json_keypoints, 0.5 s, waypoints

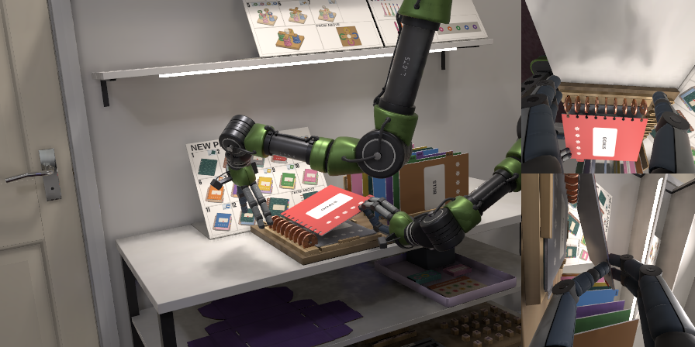R 367 186 885, 92 23 31, -36 23 90, 0, tips 0 -6 144, 12 6 146, -12 7 147. L 494 446 893, -1 -21 -98, 100 -7 0, 126, tips 0 75 146, 12 -74 147, -12 -74 146. Base. Camera -796 1016 1295, 89 -41 -21, -43 -90 -8
{"right": {"points": [256.8, 158.0, 847.6, 371.1, 183.4, 875.8, 363.8, 188.1, 893.9], "thumb": [0.0, -6.1, 143.5], "index": [11.5, 6.5, 146.1], "middle": [-11.5, 6.7, 146.5]}, "left": {"points": [495.8, 470.9, 1010.3, 567.1, 440.7, 893.1, 421.4, 450.9, 892.8], "thumb": [0.0, 75.1, 145.7], "index": [11.5, -73.8, 146.7], "middle": [-11.5, -74.3, 146.3]}, "base": [0.0, 0.0, 0.000]}

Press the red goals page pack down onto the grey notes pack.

{"right": {"points": [256.7, 158.7, 838.2, 371.0, 184.2, 866.2, 363.7, 189.0, 884.5], "thumb": [0.0, 17.3, 130.0], "index": [11.5, -17.1, 132.5], "middle": [-11.5, -19.3, 130.5]}, "left": {"points": [495.7, 470.7, 1010.3, 567.1, 440.6, 893.1, 421.3, 450.8, 892.8], "thumb": [0.0, 75.0, 145.8], "index": [11.5, -73.1, 147.1], "middle": [-11.5, -73.5, 146.3]}, "base": [0.0, -0.1, 0.000]}
